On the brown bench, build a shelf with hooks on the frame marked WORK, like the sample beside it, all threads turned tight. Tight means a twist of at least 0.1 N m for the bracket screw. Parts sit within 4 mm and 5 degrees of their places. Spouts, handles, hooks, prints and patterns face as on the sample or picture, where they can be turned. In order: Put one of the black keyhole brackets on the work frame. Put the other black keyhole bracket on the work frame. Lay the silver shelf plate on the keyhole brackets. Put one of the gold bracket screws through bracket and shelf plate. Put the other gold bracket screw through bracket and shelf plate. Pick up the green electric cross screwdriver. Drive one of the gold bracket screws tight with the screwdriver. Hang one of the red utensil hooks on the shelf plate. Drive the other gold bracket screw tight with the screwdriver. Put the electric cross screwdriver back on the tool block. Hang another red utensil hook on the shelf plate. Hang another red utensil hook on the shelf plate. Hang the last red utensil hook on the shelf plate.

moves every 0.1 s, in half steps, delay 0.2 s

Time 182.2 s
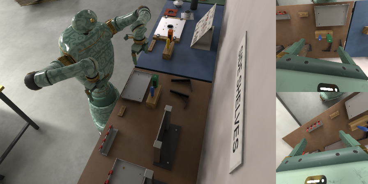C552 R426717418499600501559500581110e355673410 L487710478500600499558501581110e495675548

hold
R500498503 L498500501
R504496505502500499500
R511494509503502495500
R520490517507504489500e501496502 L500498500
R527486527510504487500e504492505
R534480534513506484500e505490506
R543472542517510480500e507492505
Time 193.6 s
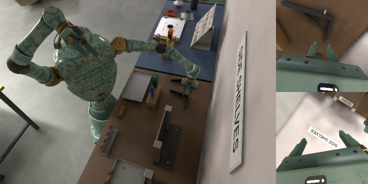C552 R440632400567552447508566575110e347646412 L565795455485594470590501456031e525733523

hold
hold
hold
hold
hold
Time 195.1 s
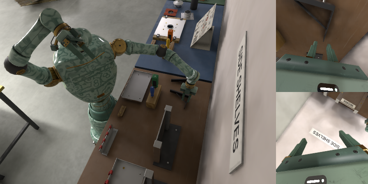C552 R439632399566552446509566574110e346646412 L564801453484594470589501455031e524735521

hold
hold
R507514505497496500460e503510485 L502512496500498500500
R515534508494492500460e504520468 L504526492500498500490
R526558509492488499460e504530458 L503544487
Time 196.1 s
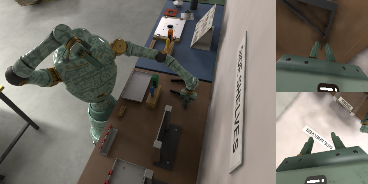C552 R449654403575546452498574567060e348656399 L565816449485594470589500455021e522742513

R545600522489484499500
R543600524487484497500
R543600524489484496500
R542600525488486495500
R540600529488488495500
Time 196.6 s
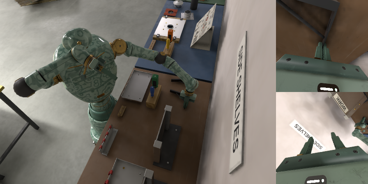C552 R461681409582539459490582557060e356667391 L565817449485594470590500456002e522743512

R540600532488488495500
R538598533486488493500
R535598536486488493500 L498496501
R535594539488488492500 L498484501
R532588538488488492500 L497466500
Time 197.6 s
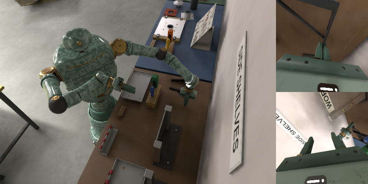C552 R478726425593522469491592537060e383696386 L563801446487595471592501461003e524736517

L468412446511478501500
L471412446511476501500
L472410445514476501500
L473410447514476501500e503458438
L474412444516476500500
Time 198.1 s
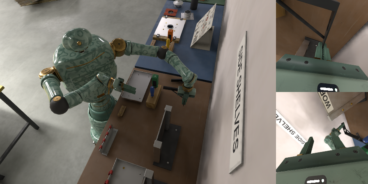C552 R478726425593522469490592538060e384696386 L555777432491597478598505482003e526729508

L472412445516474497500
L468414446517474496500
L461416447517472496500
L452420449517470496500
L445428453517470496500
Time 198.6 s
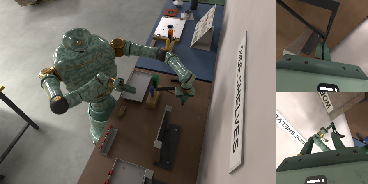C552 R478726425593522469490592538060e384696387 L547755417497600491600504506003e524715489

L440438456517472496500
L448452466513478497500
L461464475510484497500
L478480487506490498500
L491490495
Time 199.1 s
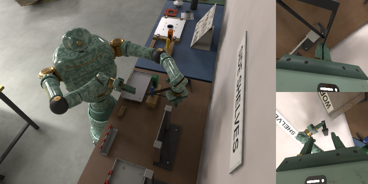C552 R478726425593522469490592538060e383696387 L533740407501600504596498529002e516703473

hold
hold
hold
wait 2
L497500503
hold
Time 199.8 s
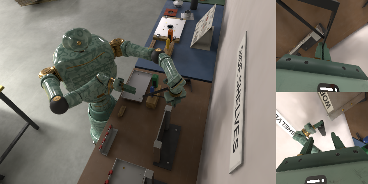C552 R478726425593522469490592538060e383696387 L532739406502600505595497530002e515702472

hold
L500498503
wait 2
R512504495499500498488
R527508488499500498482
R547514479e519508510
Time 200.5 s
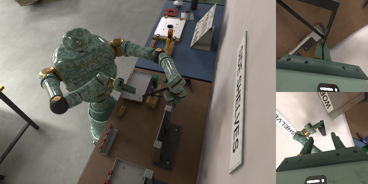C552 R479726424593522469491592537060e384696387 L532739406502600505595497530002e515702472

R559518474e524510513
R559516477e526512515
R548510483499500498500e522508513
R528506490
R512504495
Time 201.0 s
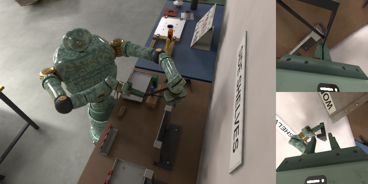C552 R493730418593521469492593537042e389699390 L532739406502600505595497530002e515702472

R504498499
hold
R498498501
R498498501500500500460
R498500501500500500460
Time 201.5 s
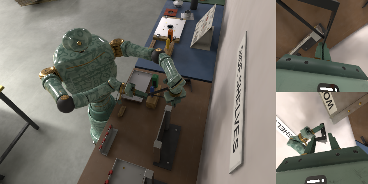C552 R495731418593521469492593537042e390699390 L532739406502600505595497530002e515702472

R498500501500500500473
hold
L498498501500500500529
hold
hold
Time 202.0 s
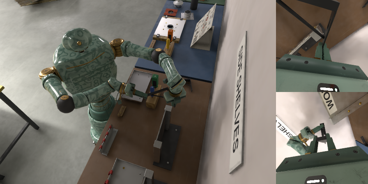C552 R495731418593521469492593537027e390699390 L532739406502600505595497530005e515702472

hold
L499498498
L503488487
R497496500502500499500 L509476477
R492496499504502499500 L519470473498500501500
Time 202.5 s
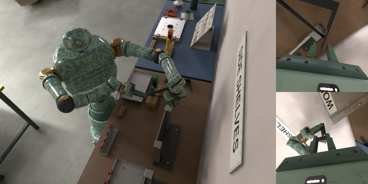C552 R495731418593521469491593537027e390699390 L532739405502600505595497530032e514701471

R485494497507504499500 L528468474497502503500
R476494496510504499500 L538478489496504501500
R460490492517508499500 L550508526494506502500
R446488488526512499500 L563536559493508504500
R441488489530514498500e458500475 L567554577491508505500
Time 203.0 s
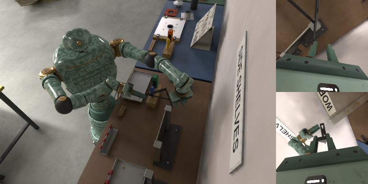C552 R489730416591524467493589545027e387699387 L541734402499600503596500528032e507698462

R440492485533514499500e457502476 L560558580488510505500
R441502479533514499500e458508478 L550560578488512505500
R447512477534516500500e457514476 L543562579490512506500
R455522475534516500500e463522481 L540566579490510506500
R463532474534516500500e463526481 L537568581488510505500
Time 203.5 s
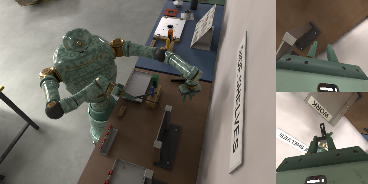C552 R474730412587534464501572570027e375701381 L556750423495600494598506518032e523711487

R469538469533516499500e465532483 L535568583490510503500
R475542464533516499500e463534484 L533566582488510502500
R478550461533514499500e462540485 L530566582488508502500
R482552457533514499500e461542488 L531566584490508501500
R487556451533516499500e463542490 L531566584490508498500
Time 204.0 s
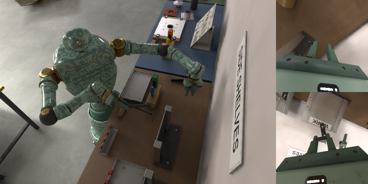C552 R466741403582546464512547587027e365709377 L566768444491598484599510508032e527721511

R492558444533516499500 L529564585489508496500
R494562440534516500500 L529562588489506496500
R498560436533514499500 L529560588491506495500
R500560435533514499500 L531560589491506492500
R501556436528514500500 L529560588491504492500
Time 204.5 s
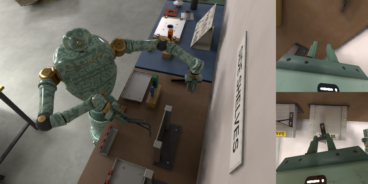C552 R464757388577556469525518595027e356720375 L575786467493597475600508501032e525724529

R500544448523512499500 L529558588491504492500
R500528463516508500500 L527554582491504492500
R500514482509504498500 L521542566492504494500
R500504494 L514528545
L506514523497502497500
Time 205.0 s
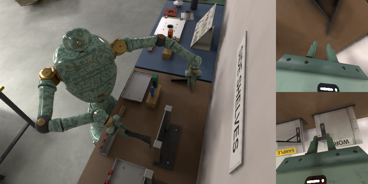C552 R465767376574562474533500594027e353725375 L582801488498595467600501497032e522725538

L502506509
hold
hold
hold
hold
hold
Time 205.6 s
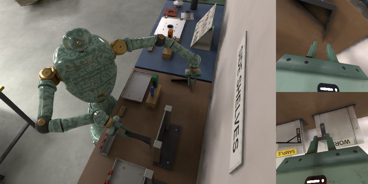C552 R465768376575561474533500594027e353726375 L583803491499594466600499496032e522725539

L499498498
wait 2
R498500488500500500500 L502510499
R499500477e499488498 L505524496500500500490
R502502465500500500500 L505542493
R505504462 L506554492
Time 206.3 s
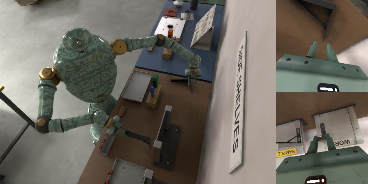C552 R465768374574562474533500594027e353725375 L584804491499594466600499496032e522727537

R512502471 L504552492500500500500
R521500482500500500500 L501542492
R524496491 L500524494500500500500
R520498493 L500510497500500500478
R512506495
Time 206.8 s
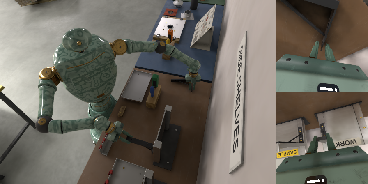C552 R469769367574562474533500594027e357723375 L584817489499594466600500496022e522736529

R506514498
R503522500
R501522502
R500514500
hold
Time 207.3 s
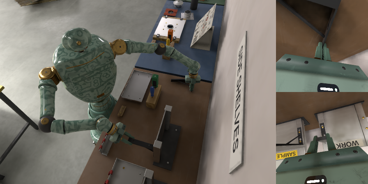C552 R470772366574562474533500594027e358726376 L584817488499594466600500496002e522736529

hold
R503504500 L500498500
L500488500
L500476500
L500462500
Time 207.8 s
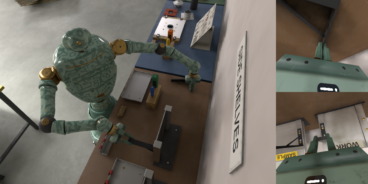C552 R470773366574562474533500594027e358726376 L584817489499594466600500496002e523736529

L498454501
L500458503
L501468502
L500484500
L500494500
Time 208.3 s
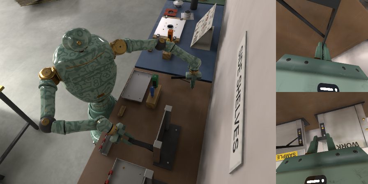C552 R470773366574562474533500594027e358726376 L584807489499594466600500496003e523729534

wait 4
L502500499
hold
hold
hold
R503504500501500502521 L494492490504498502500
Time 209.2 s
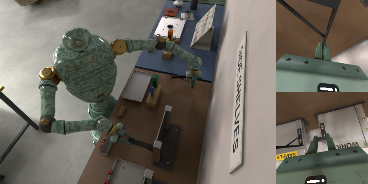C552 R470773366574562474533500594027e358726376 L585806488499594466600500496003e523729534

L485480476507494502500
L472464458511490501500
L462452443514488501500
L456444432517486501500e503476495
R496500501 L453440425517484501500
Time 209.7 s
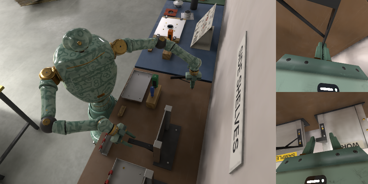C552 R471773366574562474533500594048e358726376 L581801482500596472600500501003e523725536

R487490503 L453438425517482501500
R475476511497500500512 L453438425517482501500
R469458529492496499500 L451438423517484501500
R473446549486492499500 L451438423517484501500
R494444565477486498500e499476498 L454438424517484501500
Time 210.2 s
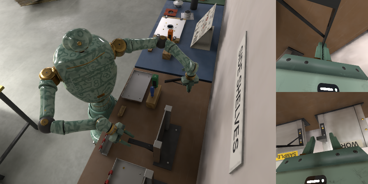C552 R467770368574562473533501594060e354725375 L568785462503599486599500516003e526723527

R517448577471482496500e523480502 L453438425517482501500
R528452581466480497500 L453438425518482503500
R529460578466480497500 L453438425518484503500
R529464575468480496500 L453438425518484500500
R528470573468482496500 L455440431516484500500
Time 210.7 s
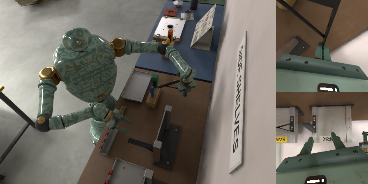C552 R469757386579553471519524595060e359720375 L556769442502600502595498531003e527719505

R528474571466482497500 L464450444513486500500
R528478571466480497500e547492513 L475464461508490501500
R528482568466480497500e550486516 L485480479
R530484566468480496500 L492492491
R530484566468480496500 L497498500501500502500
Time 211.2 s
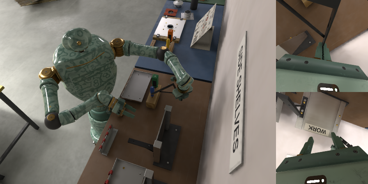C552 R476750405586542471504552586060e372718379 L546756427501599514591493542003e523712487

R530484566466482497500 L498498501
R533484567466482497500
R534484568467480499500e554480530
R533482567469480497500e549474530
R530480564469482497500e544474531
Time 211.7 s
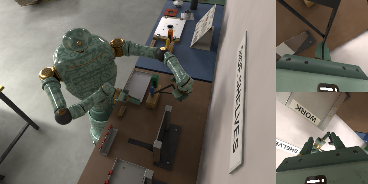C552 R485746422592531475492575566060e386716385 L546756426500599515591493542003e523712486

R525482552475486498500e536480527
R518488540483490499500e528484521
R509494524490494498500e515490511
R502496509494496500500e505496503
Re500498500
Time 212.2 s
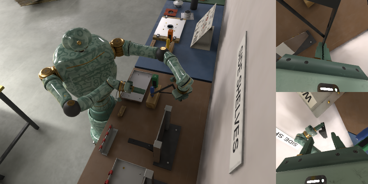C552 R492742436595524482486588546060e395711392 L546756426500599515591493542003e523712486

R498498501
hold
hold
hold
hold
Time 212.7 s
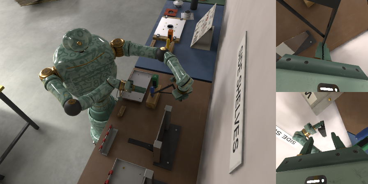C552 R492742436596524482486589544060e395710392 L546756426500599515591493542003e523712486

hold
L497498503
hold
L497496503
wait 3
R512504498500500500488
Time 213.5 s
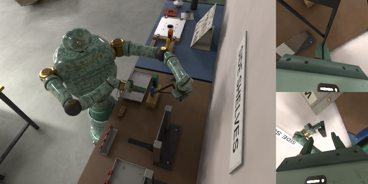C552 R492742436596524482486589544060e395711392 L546756426500599515591493542003e523712487

R527508495502500499482
R548514491
R559516490
R559514490
R549512493
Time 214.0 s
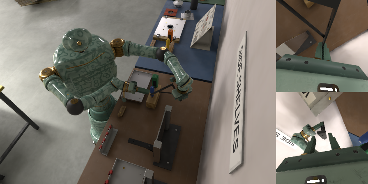C552 R501745434596523483486588545042e399713395 L546756426500599515591493542003e523712487

R529506497500498500500e512498514 L498498501
R512502498e506494508
R503500500
R500500500
hold
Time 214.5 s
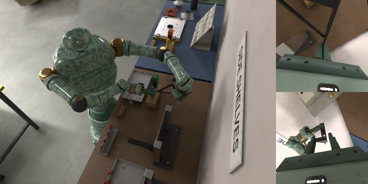C552 R509746433596523483486588545042e402713399 L546756426500599515591493542003e523712487

R498498501500500500460
R498498501500500500460
R498498501500500500473
hold
L498498501500500500529
hold
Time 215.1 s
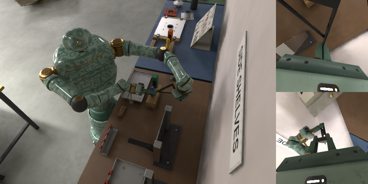C552 R509746433596524483486588545027e402713399 L546756426500599515591493542003e523712487

hold
hold
R498500501502500499500 L499498498
R490502503506502500500 L502492490
R481506505510506502500 L507482481
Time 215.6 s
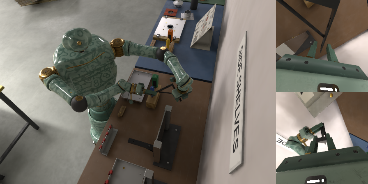C552 R509747433596524483486588545027e402713399 L546756426500599515591493542032e523712487

R469512510517510504500 L513470466
R459520513521514506500 L516464457
R452522517525516508500 L513468460
R449522517529518510500e492526494 L510476471
R450520516531518508500e489528493 L504486486
